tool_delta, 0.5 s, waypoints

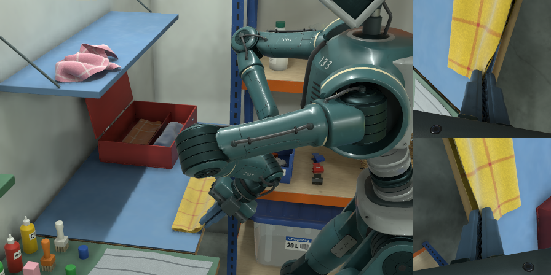R 41 772 1395, -66 74 12, -73 -67 13, 2. L 0 773 1176, -66 74 12, 73 67 -14, 3. Base. Camera 799, 0 42 91, 100 0 0

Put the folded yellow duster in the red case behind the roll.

R500490494500500500503 L500509494500500500502 B500500500
